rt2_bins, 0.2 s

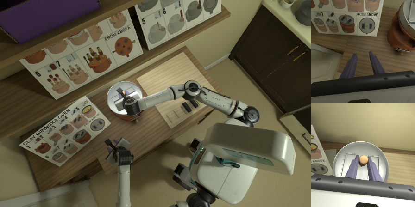R 676 -7 246, 59 -28 -76, -42 -91 0, 27. L 552 261 188, 50 -1 -87, 0 -100 1, 42. Base. Camera 293 207 1229, 18 -26 -95, -82 -57 0

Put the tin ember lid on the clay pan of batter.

0 128 128 128 128 128 128 121 128 128 128 128 128 128 172 128 128 128
